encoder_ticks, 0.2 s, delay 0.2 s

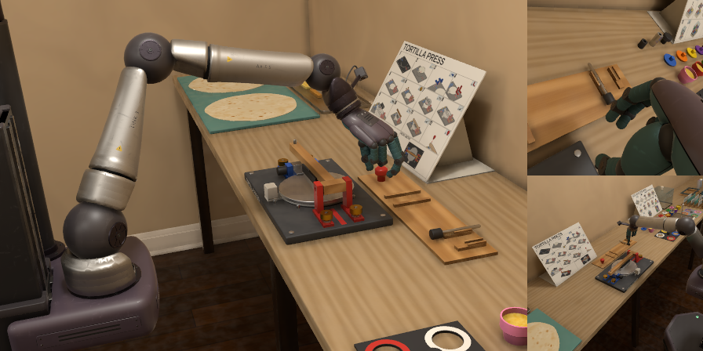R joints -47 39 -53 76 2 52 64, 656 62 139, 11 8 -99, 58 -81 0, 37, tips 15 21 125, 24 73 125, 6 73 125, -10 40 66, -21 39 60. Torso joints 580. Base. Camera 127 -1145 682, 20 90 -39, 97 -25 -7
1518,2493,1445,2915,2070,2642,2774,37,15,21,125,24,73,125,6,73,125,-10,40,66,-21,39,60,580,0,0,2048

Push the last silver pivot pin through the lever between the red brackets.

1658,2638,1399,2749,2132,2789,2984,37,15,20,125,24,73,125,6,73,125,-10,40,65,-21,39,60,580,0,0,2048
